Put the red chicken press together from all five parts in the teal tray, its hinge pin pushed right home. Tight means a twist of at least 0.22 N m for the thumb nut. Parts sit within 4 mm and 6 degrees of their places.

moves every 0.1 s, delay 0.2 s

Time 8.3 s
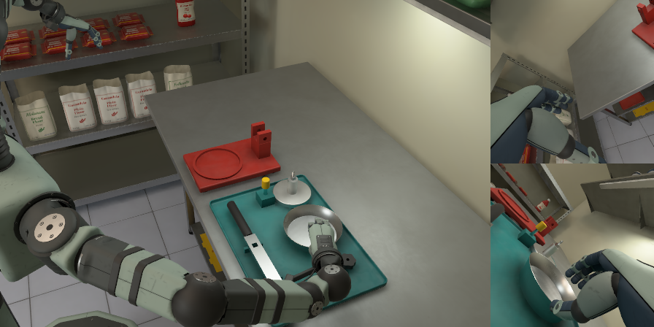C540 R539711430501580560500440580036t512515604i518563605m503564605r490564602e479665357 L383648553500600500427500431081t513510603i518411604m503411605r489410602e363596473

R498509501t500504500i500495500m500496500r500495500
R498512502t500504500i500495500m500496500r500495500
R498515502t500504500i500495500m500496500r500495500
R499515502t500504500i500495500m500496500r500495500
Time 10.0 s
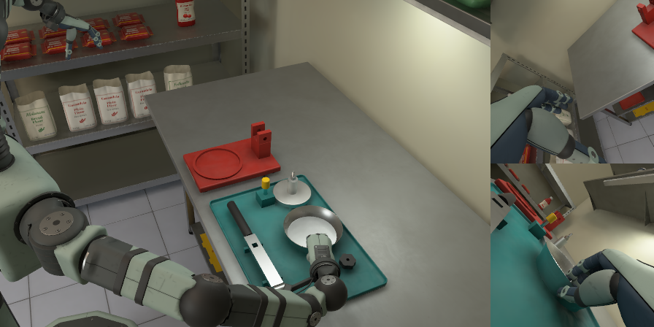C540 R539721431501580560500440580000t513534605i518549605m503545606r490550602e481671360 L383648553500600500427500431081t513510603i518411604m503411605r489410602e363596472

Rt503526485i500483493r501496499
Rm500489494
Ri503483492
hold
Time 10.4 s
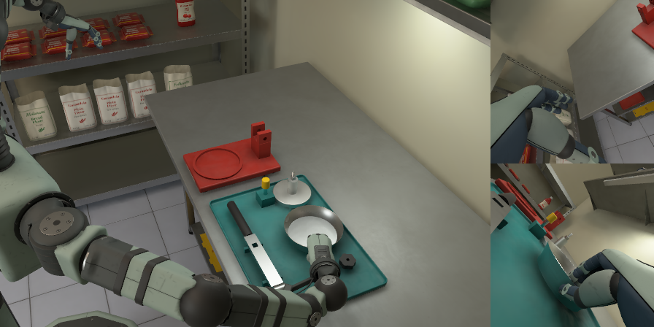C540 R539721431501580560500440580000t513538603i514547604m504545605r490549601e481671360 L383648553500600500427500431081t513510603i518411604m503411605r489410602e363596473

hold
R499493500
R498487500
R497476501
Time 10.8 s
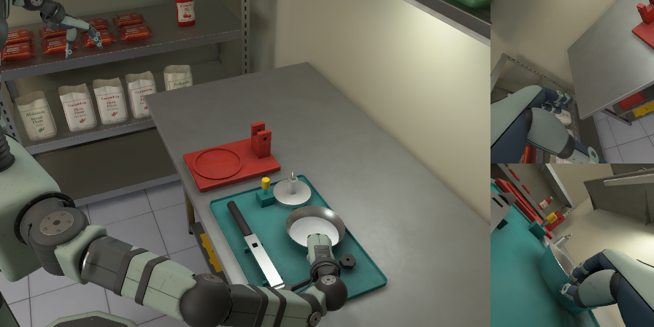C540 R539721431501580560500440580000t514537603i516547605m504545605r490547601e481670360 L384648553500600500427500431081t513510603i518411604m503411605r489410602e363596473

R496467503
R492459507t500525486
R487456512e490480484
R479456519501500500500e489485483
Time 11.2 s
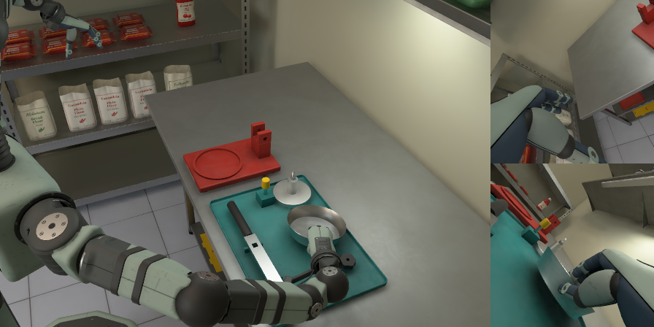C540 R538711432501580560500440580000t515538603i516548605m504545605r490547601e479663356 L384648553499600500427500431081t513510603i518411604m503411605r489410602e363596473

R473460525502501500500e490488486
R469467530503501501500e492492490
R466472533503501501500t499524486
R463479535503501501500
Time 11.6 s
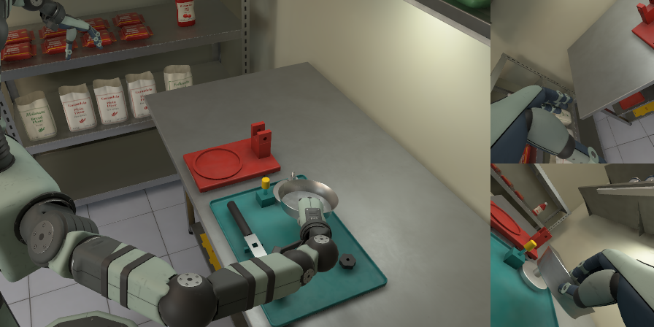C540 R529694441501579561501439579000t515538603i516548605m504544605r490547601e475657350 L383648553500600500427500431081t513510603i518411604m503411605r489410602e363596473

R462483537503501501500
R461487538504500501500
R461490538504500500500
R460495538503501501500t498524487i500481491
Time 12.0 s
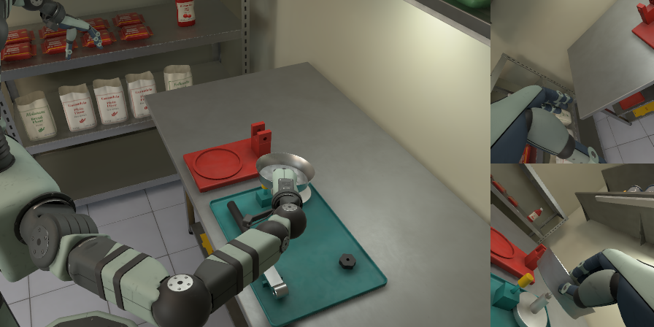C540 R516687454500577563504437577000t515537603i516548605m504545605r490547601e474656349 L383648553499600500427500431081t513510603i518411604m503411605r489410602e363596472

R460497538503501501500
R460501538504501501500
R459504539504501501500i497484492r500496499
R460509538504501501500i497485493r500496498e514495537
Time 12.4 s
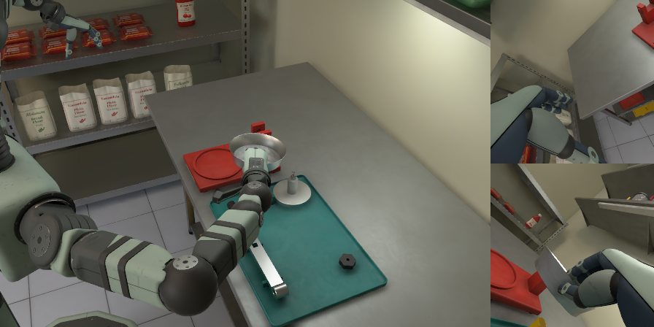C540 R500685470500575566505434575000t515537603i519548605m505545605r490548602e477651356 L383648553499600500427500431081t513510603i518411604m503411605r489410602e363596472

R462513536e514500540
R465520533503500500500e513504543
R469526528503500500500t497525486i495487494m499491495
R475531522503500501500
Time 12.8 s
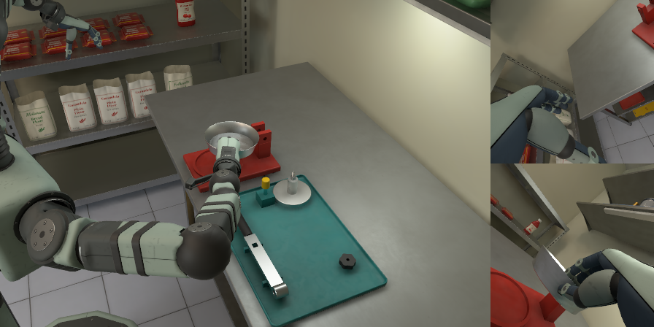C540 R482690488499572570508431572000t515536604i522547605m505545605r490550602e483648375 L383648554500600500427500431081t513510603i518411604m503411605r489410602e363596472

R483530515i495486493
R491524507t500524487i498483492m502491495
R495516502i499481491
R498508499i501480490
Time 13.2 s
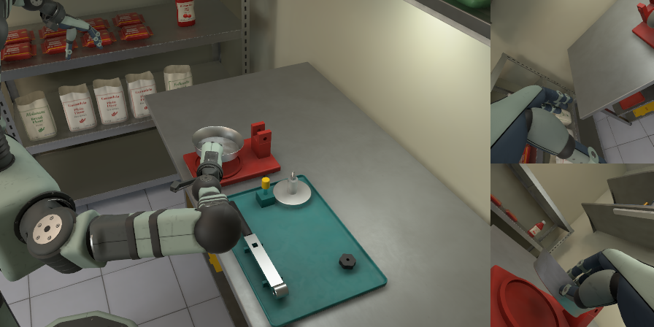C540 R473703497498570571509429570000t512537603i516549605m502544605r490548601e487654388 L383649554500600500427500431081t513510603i518411604m503411605r489410602e363596472

hold
R499499499501501500500i498483492
hold
Ri500481491
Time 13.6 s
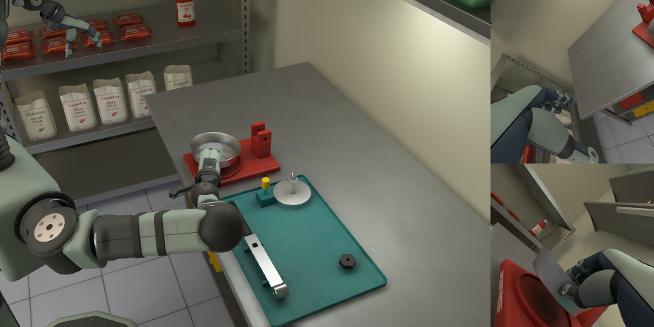C540 R473706497499570572509429570000t513537603i518548605m504545605r490549602e487656389 L383648554500600500427500431081t513510603i518411604m503411605r489410602e363596472

Ri503480490r500499500
hold
R499500500501500498500
R499502500501500496500i500481491m500490494r500497499
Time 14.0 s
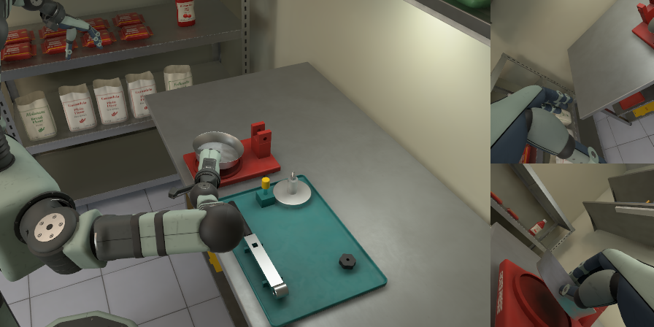C540 R473706497499570572509429569000t513537603i516548605m504545605r490548601e487656389 L383648554500600500427500431081t513510603i518411604m503411605r489410602e363596472

R498505500501500494500
R496508500501500492500
R495511500501500491500
R495511500501499491500
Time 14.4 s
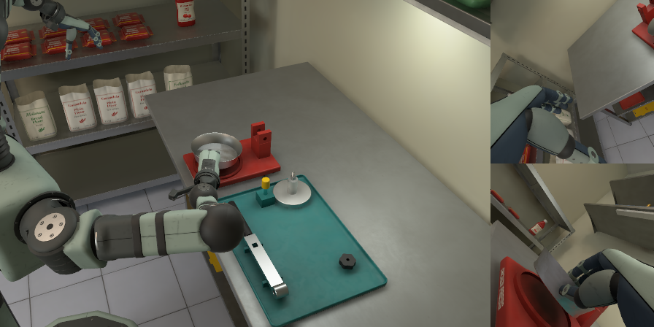C540 R473708497504569572505428569000t512537603i517548605m501544605r490548602e487658390 L383648554500600500427500431081t513510603i518411604m503411605r489410602e363596472

R497511500501500493500
R497509500501500496500
R498508500500500498500
R499505499
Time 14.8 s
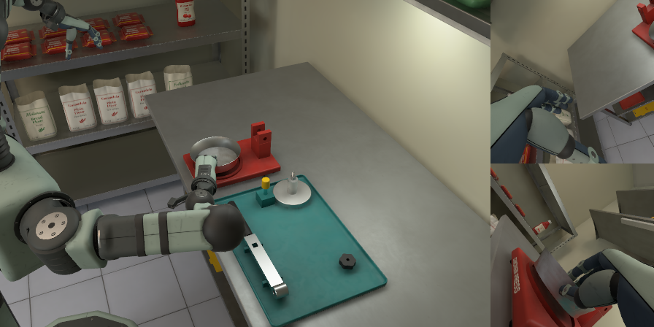C540 R472713498511568573497427568000t512537603i517548605m501544605r489548602e487662393 L383648554500600500427500431081t513510603i518411604m503411605r489410602e363596472

R499503499t499523488r500497499
hold
hold
R499498500
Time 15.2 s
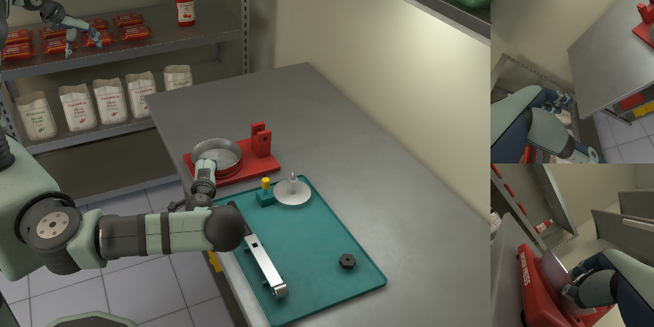C540 R472715498512568573496427569000t512537603i517549605m501544605r489547601e487663394 L383648554500600500427500431081t513510603i518411604m503411605r489410602e363596472

R499496500
R499493499
R500491499501500499500
R500491499
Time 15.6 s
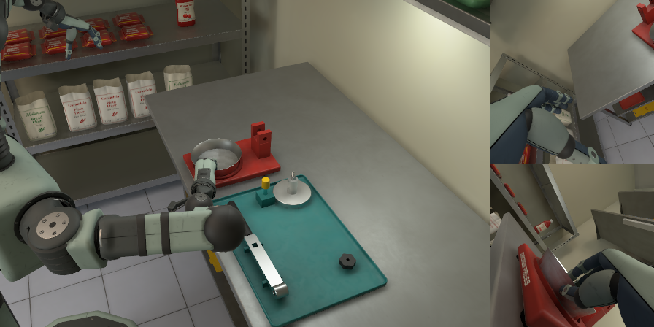C540 R472715498511568572496427569000t512537603i517548605m501544605r489546601e487662394 L383648554500600500427500431081t513510603i518411604m503411605r489410602e363596472

R500493500
R499495500
hold
hold
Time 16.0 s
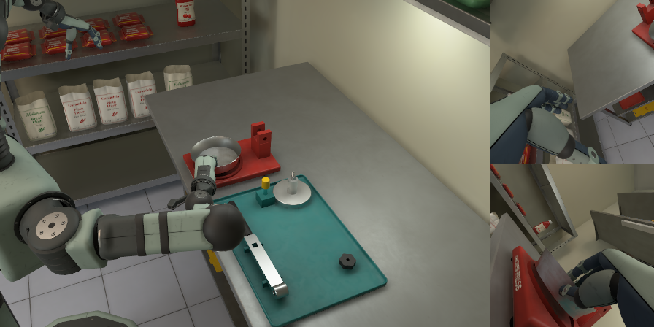C540 R472712498512568573496427568000t512536604i517548605m501544605r489547602e487660393 L383648554500600500427500431081t513510603i518411604m503411605r489410602e363596472

hold
hold
Rt498523487
R500499499
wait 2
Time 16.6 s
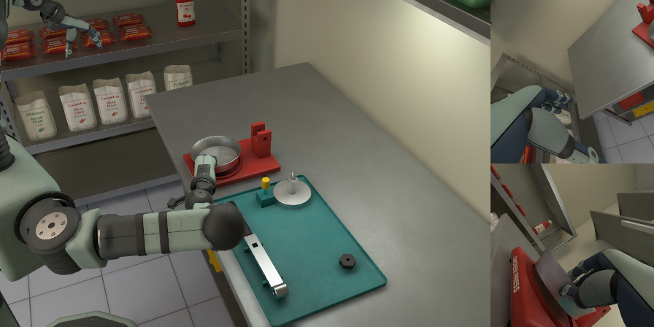C540 R472711498512568573496427568000t512536604i517548605m501544605r489547602e487660393 L383648554500600500427500431081t513510603i518411604m503411605r489410602e363596472

R499499499
hold
hold
R500500499501500502500
R501500499502500504500
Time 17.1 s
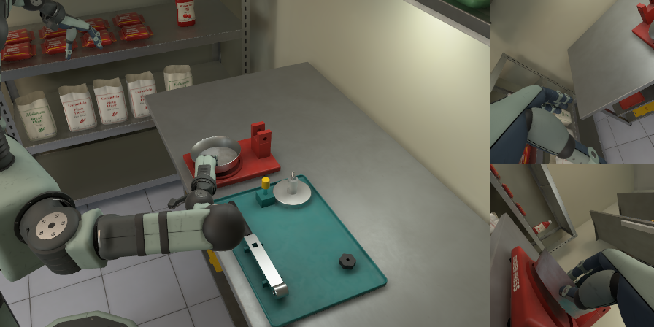C540 R472712497512568573496427568000t512536603i517548605m501544605r489547602e487660393 L383648554500600500427500431081t513510603i518411604m503411605r489410602e363596472

R502502499503500504500
R502503499503500504500
R500505499
R499505499501500501500
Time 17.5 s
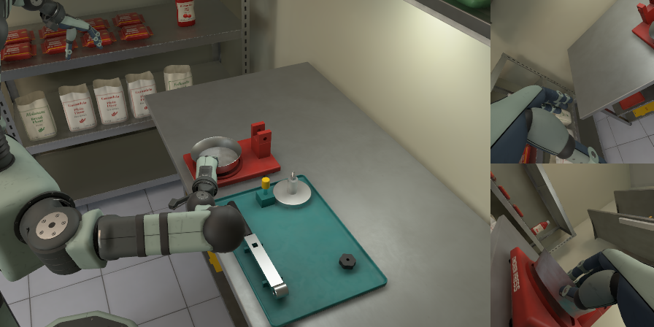C540 R473713497508566574499425567000t512536603i517548605m501544605r489547602e488663393 L383648554500600500427500431081t513510603i518411604m503411605r489410602e363596472

R499505499t498523488i500481490m503490494r501496498
R499503499
R499501500
hold
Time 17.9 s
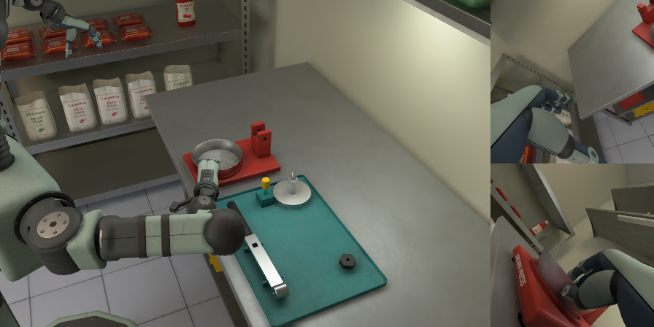C540 R473715497507566575501425566000t512536603i516548605m501544605r489547601e488664393 L383648554500600500427500431081t513510603i518411604m503411605r489410602e363596472

hold
R499501500t498512495i501490496m502494497r500499499
Rt500499500i500499500m500499500r500500501
Ri500501500m500501500r500501500
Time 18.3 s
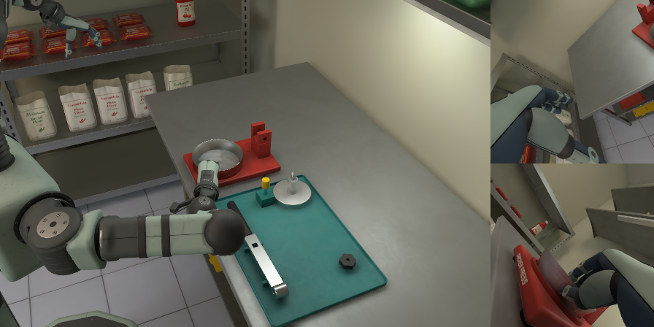C540 R473715497507566575501425566000t511536603i516548605m501544605r489547601e488664393 L383648553500600500427500431081t513510603i518411604m503411605r489410602e363596472

R499500499
R499495498t500499500i500500499m500501499r500501499
R499489496i500500499r500501500e500496491
R501480494499500500500t500495500i499504500m499505500r500505500
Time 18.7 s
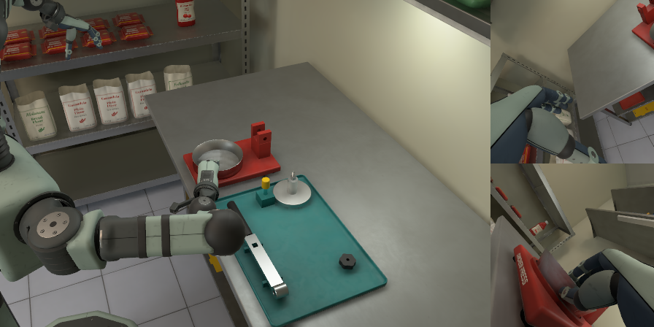C540 R473715497507566575501425566001t512534603i516550605m501546605r489549602e488664393 L383649554500600500427500431081t513510603i518411604m503411605r489410602e363596472

R505474491498501501500t500490500i500510500m499508500r500507500
R513470490495502502500t500484500i501513500m500510500r500511500
R521471490491504502500t501485500i502512500m502512500
R530475491487505503500t501488501i502511501m501512501r500510501
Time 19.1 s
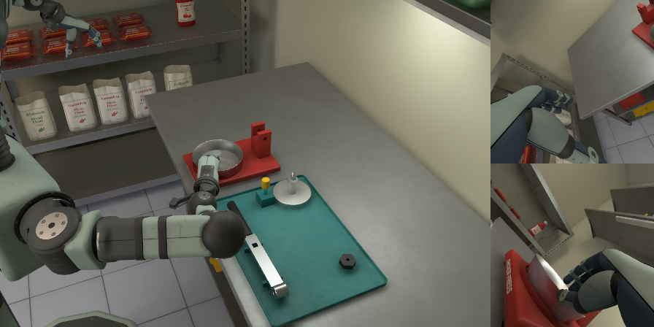C540 R474707494507567573502426568015t512527604i515557605m500551604r489555601e487656385 L383648554500600500427500431081t513510603i518411604m503411605r489410602e363596472

R538480492484506504500t500490501i501510501m502514501r501512501
R541485493483507505500t500491500i501509500m501512500r501512500
R543489494483508505500m501508500r501507500
R542493495483508505500i500502500
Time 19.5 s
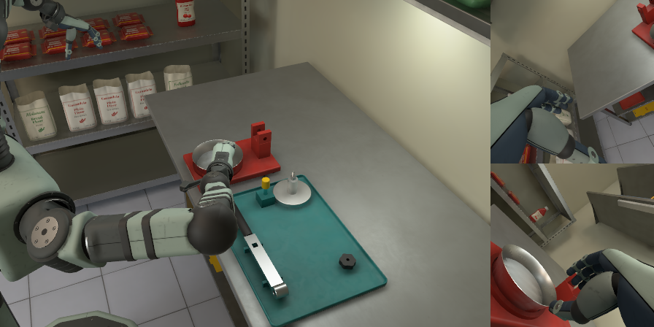C540 R488698491508581559511441580046t512511605i517571606m502567605r489569603e483642380 L383648553500600500427500431081t513510603i518411604m503411605r489410602e363596472

R543494496482507505500i500499500
R542495497483507504500i500498500
R542496497483507504500
R541499497483507505500
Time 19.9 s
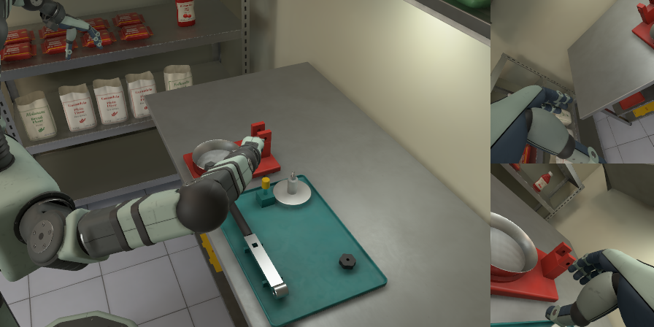C540 R507696488506593536523464590054t512506604i518574605m503573605r490573602e480633387 L383648554500600500427500431081t513510603i518411604m503411605r489410602e363596472

R541502497483507505500
R535506498485506504500
R528508498488505502500
R518509499493504501500
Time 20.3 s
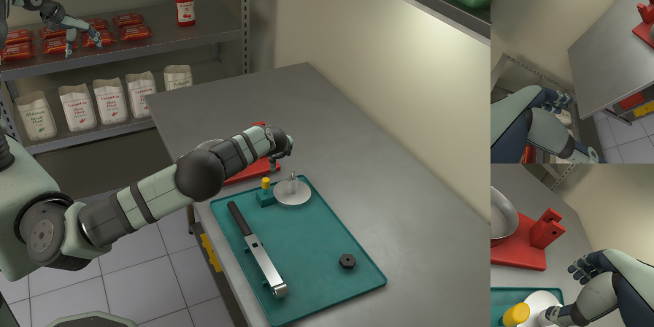C540 R524696486502599512534488593054t512506604i518573605m503573605r490573602e478632403 L383648554500600500427500431081t513510603i518411604m503411605r489410602e363596472

R509508499496502501500
R503505499
hold
hold
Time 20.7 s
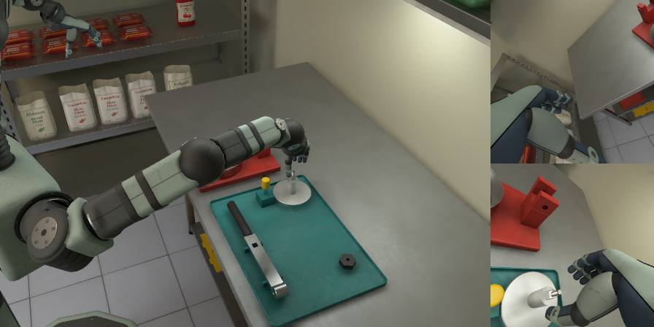C540 R531700486500600501538499592054t512506604i518573605m503573605r490573602e478635410 L383648554500600500427500431081t513510603i518411604m503411605r489410602e363596472

hold
R499502499500500499500t500504500i500496500m500496500r500497500
R500505499t500506500i500495500m500495500r500495500
R500509499i500495500m500495500
R500512499t500505500i500495500m500495500r500495500
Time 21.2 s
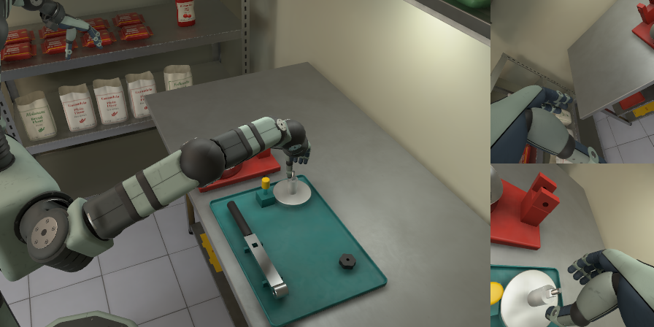C540 R531701486500600501538499592050t513508604i518571605m503571605r490572602e478636410 L383648554500600500427500431081t513510603i518411604m503411605r489410602e363596472

R500515499500500499500t500504500i500495500m500495500r500495500
R499517499t500504500i500495500m500495500r500495500
R499517498t500504500i500495500m500495500r500495500
R499515499i500495500m500495500r500495500
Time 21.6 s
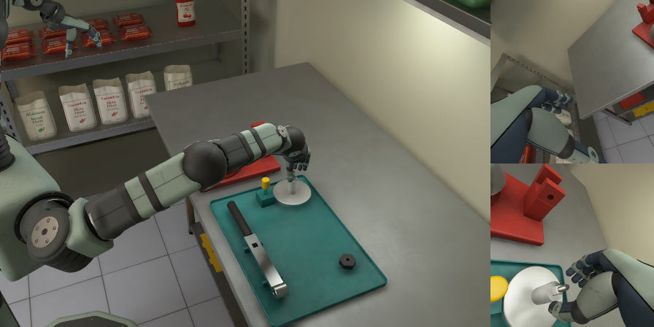C540 R532707486501600501538498592038t513514604i518565605m503564605r490565602e479639410 L383648554500600500427500431081t513510603i518411604m503411605r489410602e363596472

R499512499t500503500i500495500m500495500r500494500
R499508499t500503500i500495500m500495500r500494500
R499504499t500504500i500499500m500495500r500494500
Rt500504500i500501500m500495500r500494500
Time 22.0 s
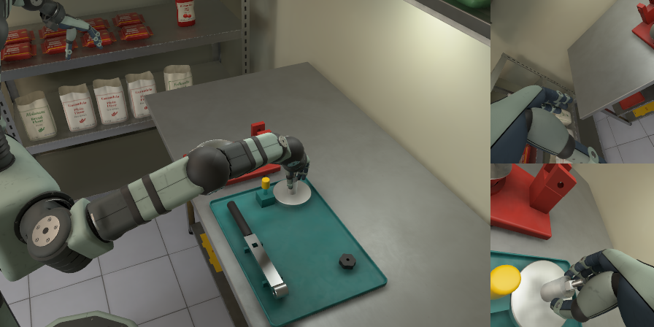C540 R532713485501600501538498592029t513517604i518559605m503559605r490560602e480641410 L383648554500600500427500431081t513510603i518411604m503411605r489410602e363596472

Rt500504500i500501500m500499500r500494500
Rt500504500r500494500
Rt500506499i500495499m501497499r500499500
Rt501513497i500490498m501493498
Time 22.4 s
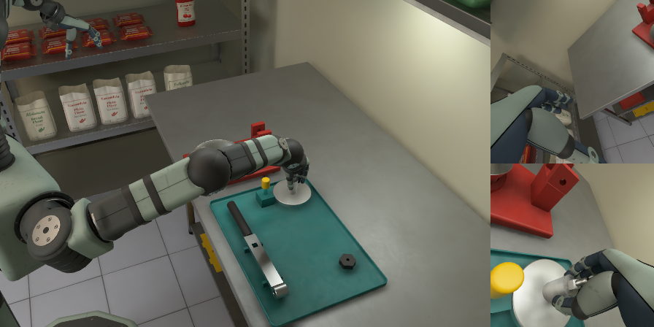C540 R532714485501600501538498592024t513521604i518560606m503555606r490551603e480642410 L383648554500600500427500431081t513510603i518411604m503411605r489410602e363596472

Rt501513496
hold
Rt501514496i499491498m500493498r500498500
hold
R499498499
R499493499
R498486500
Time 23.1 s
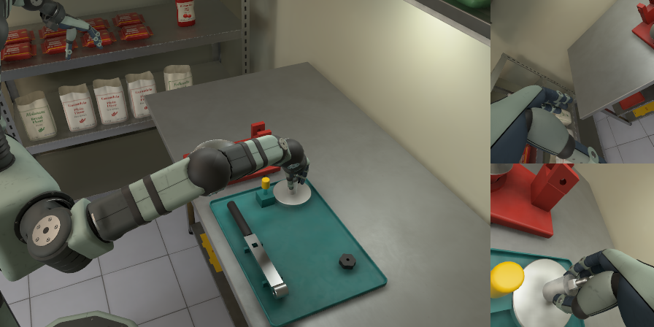C540 R532714485501600501538498592021t513523604i518558605m503554606r490549603e480642410 L383648554500600500427500431081t513510603i518411604m503411605r489410602e363596472

R498472501i499490497
R496460502t501517495i499489497m501492497
R493449503t502519494i500488497e491481499
R489445505t502520493
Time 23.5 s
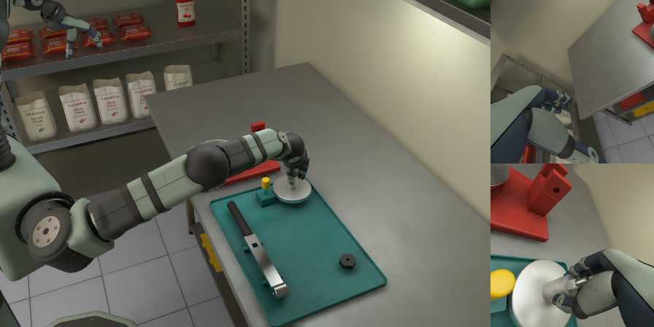C540 R532705486501600501538498592021t513522604i517558605m503554606r490549603e478637410 L384648554499600500427500431081t513510603i518411604m503411605r489410602e363596472

R484445508
R479447511i499488496
R472453514
R466458517
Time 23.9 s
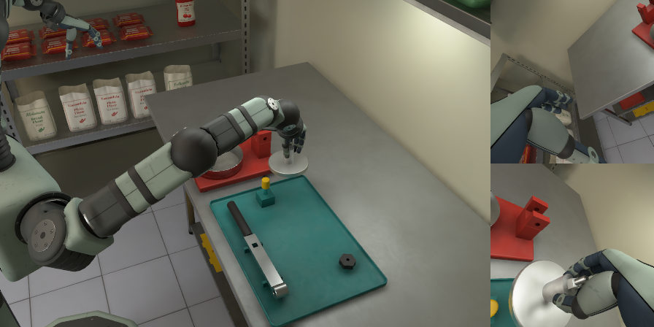C540 R527685488501600501538498592020t513523604i519558606m504554606r490549603e474629409 L383648553500600500427500431081t513510603i518411604m503411605r489410602e363596472

R461466521
R457474522
R454485524
R452495524
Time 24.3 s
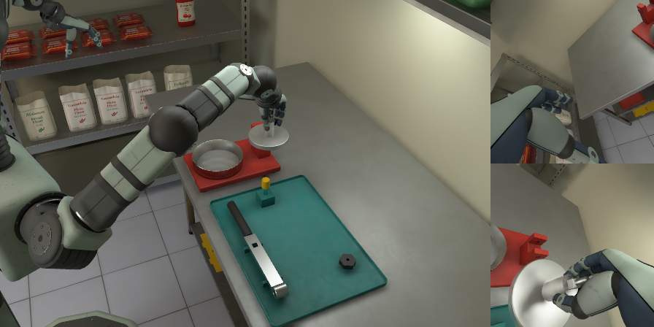C540 R510669497501600501538498592020t513523604i518558605m504554606r490549603e464618413 L383648554500600500427500431081t513510603i518411604m503411605r489410602e363596472

R454507523m500491496
R456517522
R461528519e500507514
R467536516e504512515
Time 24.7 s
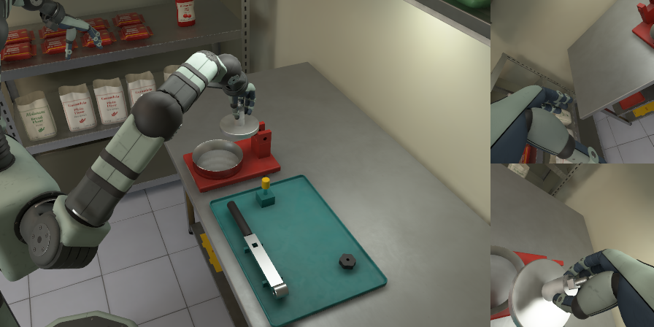C540 R491672507502600501538499592020t514523604i518558605m503554606r490549603e459615417 L383649554500600500427500431081t513510603i518411604m503411605r489410602e363596472

R476543511e506514515
R482546508501499500500
R489543504
R494537501
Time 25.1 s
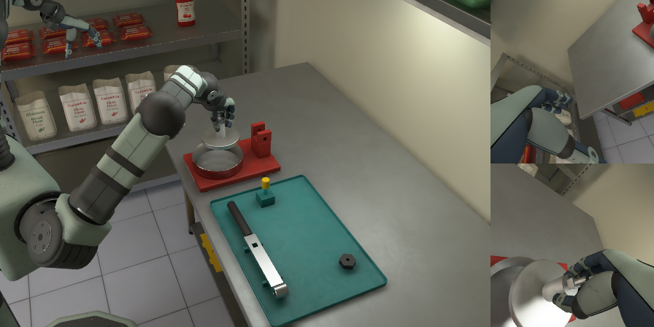C540 R480690513501600501538498592020t514523604i518557605m503554606r490549603e461620423 L383649554500600500427500431081t513510603i518411604m503411605r489410602e363596472

R497526499
R498516499
R499506499
hold
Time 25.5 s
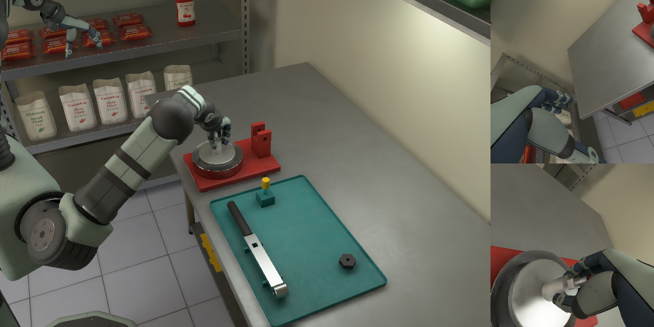C540 R479702514501600502538498593020t514523604i518557605m503554606r490549603e463625426 L383649554500600500427500431081t513510603i518411604m503411605r489410602e363596472

hold
hold
hold
R501498498
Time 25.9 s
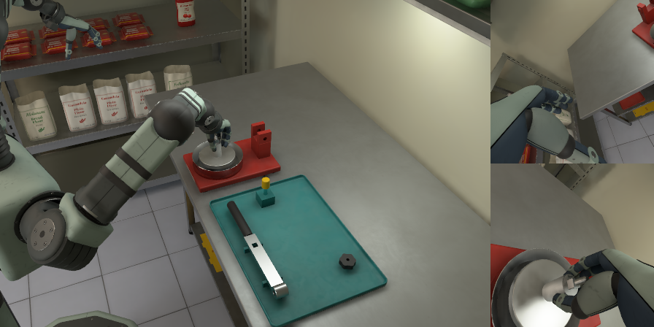C540 R479703514501600502538498593020t514523604i518557605m503554606r490549603e463625427 L383649554500600500427500431081t513510603i518411604m503411605r489410602e363596472

Rt500520494
hold
hold
R499497499
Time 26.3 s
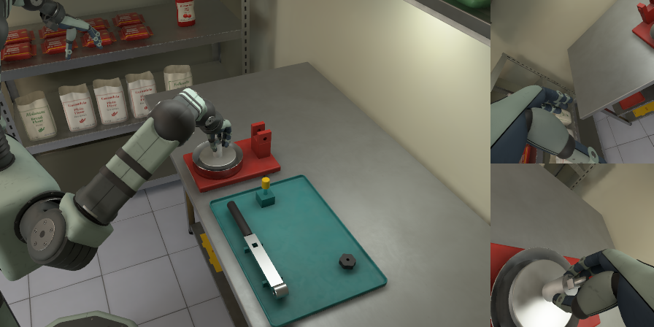C540 R479703514501600502538498593020t513523604i518557605m503554606r490549603e464626426 L383649554500600500427500431081t513510603i518411604m503411605r489410602e363596472

hold
R499498499
R499500499
R499502499
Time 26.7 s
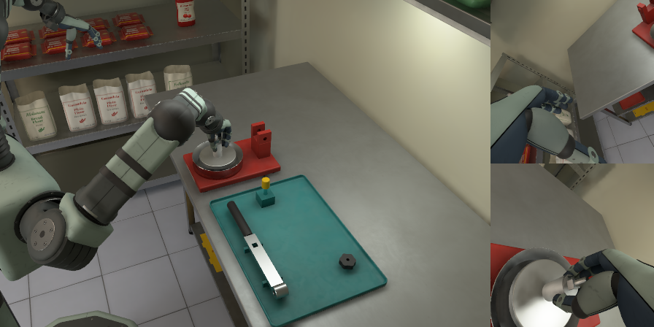C540 R479703514501600502538498593020t513523605i518557605m503554606r490549603e464625426 L383649554500600500427500431081t513510603i518411604m503411605r489410602e363596472

R499504499500499501500
R499504499
R500504499
R499503499
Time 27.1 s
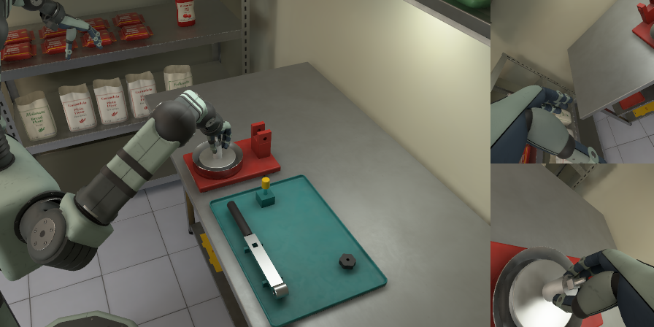C540 R479705514500600501537499593020t513523605i518557605m503554606r490549603e464627427 L383649554500600500427500431081t513510603i518411604m503411605r489410602e363596472

R499502499
hold
hold
hold
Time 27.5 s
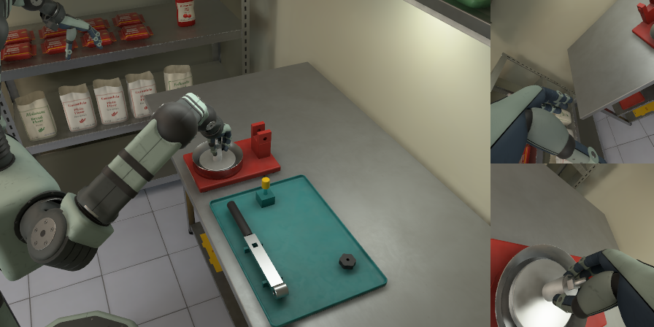C540 R479707514500600501537499593020t513523605i518557605m503554606r490549603e465627427 L383649554500600500427500431081t513510603i518411604m503411605r489410602e363596472

R499500499t500511497i499494498m500496498
Rt499500500i500499500m500499500
Rt500499500i500501500m500501500r500501500
R500499499
R500494499t501500500i500501500m500501500r500502500
R499488499t500499500i500501500m500501500r500502500
R499480498t500495500i500505500m500505500r500506500
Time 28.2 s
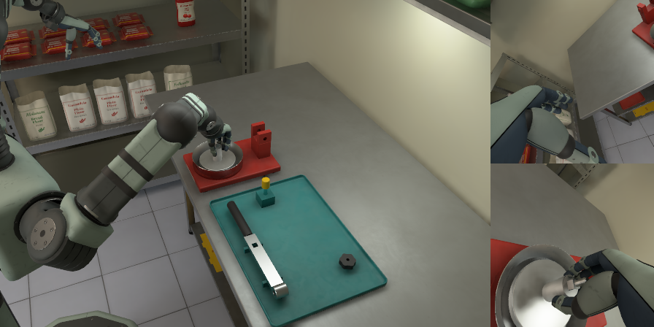C540 R479706514500600501537499593024t513520605i518559605m503555606r490550603e464627427 L383649554500600500427500431081t513510603i518411604m503411605r489410602e363596472

R500475496500501500500t500492499i500508500m500509499r500511500
R503474490500503500500t500491499i500510500m500511499r500515500
R506476481500505500500t500491500i500511500m501511500
R510483467500508500500i500507500r500510500
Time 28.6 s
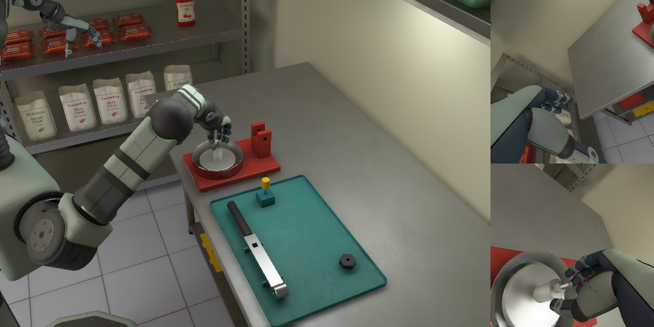C540 R479697512500600502539498592040t513513604i518567605m503564605r490561603e463622424 L383649554500600500427500431081t513510603i518411604m503411605r489410602e363596472

R514489456500511500500i500502500m500504500r500507499
R516495450500513500500
R517498448499514500500i499498500e508494462
R517500446499514500500
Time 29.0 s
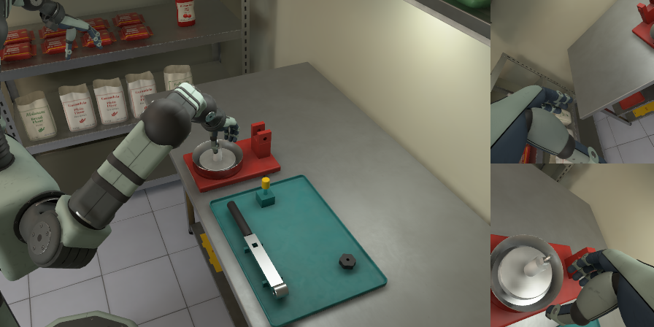C540 R485692496501600502552498586052t513507605i518573606m503571605r490572602e464616410 L383648554500600500427500431081t513510603i518411604m503411605r489410602e363596472

R516501447499513500500i500499500
R516503447499514500500
R516504447500514500500
R517505447500514500500
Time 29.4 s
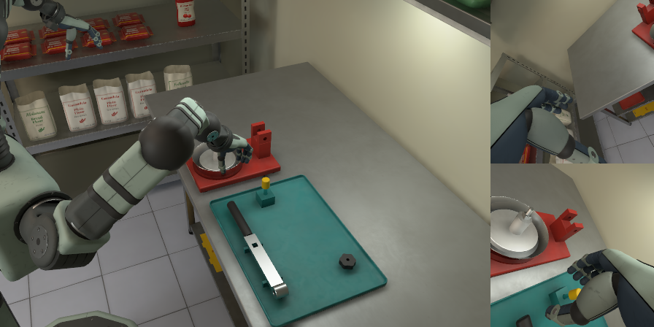C540 R491693477501600501566499575052t513507605i518572605m503571605r490572602e466615397 L383648554500600500427500431081t513510603i518411604m503411605r489410602e363596472

R517507447499514500500
R516509448499514500500
R515511449499513500500e503515463
R515516451500513500500
